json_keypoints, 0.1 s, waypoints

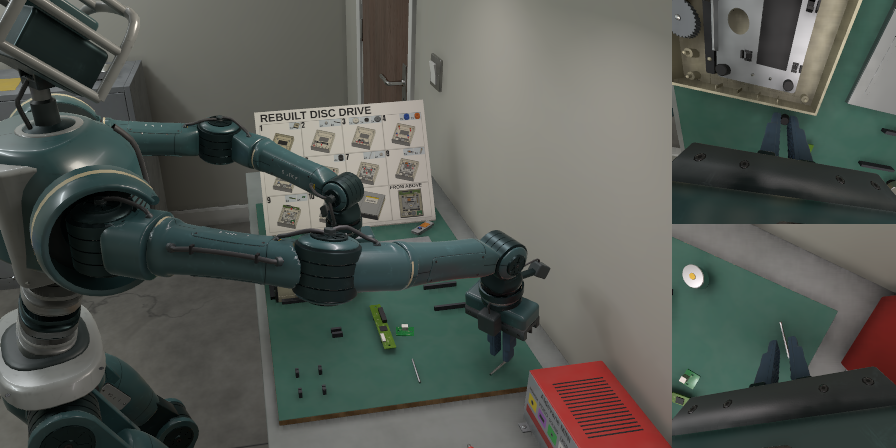R 613 -431 49, 17 5 -98, 27 -96 0, 14. L 486 -118 48, 0 0 -100, 94 -34 0, 11. Base. Camera -37 -1064 762, 42 78 -47, 87 -49 -3
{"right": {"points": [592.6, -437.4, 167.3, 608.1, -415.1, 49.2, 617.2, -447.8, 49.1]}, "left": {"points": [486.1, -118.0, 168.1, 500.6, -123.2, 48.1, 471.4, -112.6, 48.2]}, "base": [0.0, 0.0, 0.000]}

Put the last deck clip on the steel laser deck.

{"right": {"points": [592.4, -437.3, 167.3, 607.8, -415.1, 49.2, 617.0, -447.8, 49.1]}, "left": {"points": [500.0, -73.2, 207.6, 513.3, -78.1, 87.6, 488.0, -68.8, 87.5]}}
